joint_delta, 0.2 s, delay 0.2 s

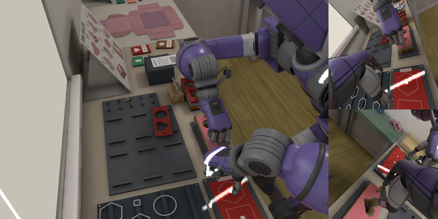R joints 117 24 -68 113 92 -76 -12, 419 68 66, 5 -4 -100, -13 99 -4, 3, tips 17 34 106, 18 59 108, 6 44 69, -10 41 62. L joints 142 76 -91 116 114 -67 -25, 466 230 97, 0 0 -100, -45 89 0, 45, tips 15 -6 125, 15 -88 126, 6 -43 74, -10 -40 66. Torso joints 247. Base. Camera 666 669 717, -12 -77 -63, -98 21 -7

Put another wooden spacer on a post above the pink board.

R478511493516476519495501t500499500i500501500m500500500r500500500 L500500500500500500500501t500500500i500500500m500500499r500500499 B500500500
